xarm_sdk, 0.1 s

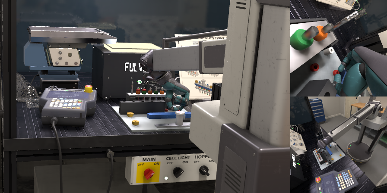R 802 -22 19, -31 -5 -95, 17 -99 0, 0, tips 18 36 105, 19 57 104, 7 33 78, -8 29 71, -16 30 61. Base. Camera -886 638 509, 93 -29 -23, -28 -96 6
arm.set_servo_cartesian([802.1, -21.6, 19.3, 180.0, 18.5, 9.9])
arm.set_gripper_position(0)
arm.move_thumb(18.0, 35.9, 104.6)
arm.move_index(19.0, 57.4, 103.6)
arm.move_middle(6.8, 32.8, 77.6)
arm.move_ring(-8.3, 28.9, 70.7)
arm.move_little(-16.2, 30.1, 60.7)
base.move(0.0, 0.0, 0.0)

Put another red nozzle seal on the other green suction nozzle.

arm.set_servo_cartesian([808.3, -17.5, 51.4, 179.9, 18.4, 11.9])
arm.move_thumb(17.8, 40.9, 101.2)
arm.move_index(20.2, 51.0, 100.2)
arm.move_middle(6.8, 31.8, 73.6)
arm.move_ring(-8.3, 27.9, 66.7)
arm.move_little(-15.6, 30.4, 59.2)
base.move(0.1, 0.2, 0.0)
